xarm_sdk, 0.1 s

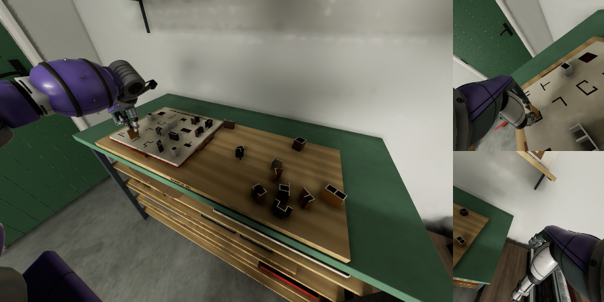R 370 -340 365, 0 0 -100, 97 -26 0, 96, tips 15 -12 123, 21 106 124, 4 106 125, -13 107 122. L 469 595 81, -1 1 -100, 2 -100 -1, 8, tips 15 -30 124, 16 -62 126, 7 -45 66, -10 -42 59. Base. Head 27 40. Camera 184 39 391, 68 35 -64, 45 -89 0
right.set_servo_cartesian([369.5, -339.9, 365.0, 179.8, -0.2, 75.1])
right.set_gripper_position(850)
right.move_thumb(15.0, -12.0, 123.1)
right.move_index(21.1, 105.6, 124.2)
right.move_middle(4.0, 106.3, 125.3)
right.move_ring(-12.5, 106.7, 121.6)
left.set_servo_cartesian([469.2, 595.0, 80.8, -179.6, 0.7, 1.4])
left.set_gripper_position(67)
left.move_thumb(15.3, -30.5, 124.1)
left.move_index(15.8, -61.5, 125.5)
left.move_middle(6.9, -44.5, 66.1)
left.move_ring(-9.9, -42.0, 58.8)
base.move(0.0, 0.0, 0.0)
head.move(27.0, 40.1)

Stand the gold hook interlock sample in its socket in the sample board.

right.set_servo_cartesian([369.3, -339.7, 365.3, 179.8, -0.2, 75.1])
left.set_servo_cartesian([469.6, 594.3, 78.7, -179.6, 0.6, 1.3])
left.set_gripper_position(0)
left.move_thumb(16.6, -36.3, 122.9)
left.move_index(16.2, -56.0, 124.1)
left.move_middle(6.8, -44.5, 66.9)
left.move_ring(-9.9, -42.0, 58.7)
base.move(0.1, 0.0, 0.0)
head.move(27.0, 40.0)
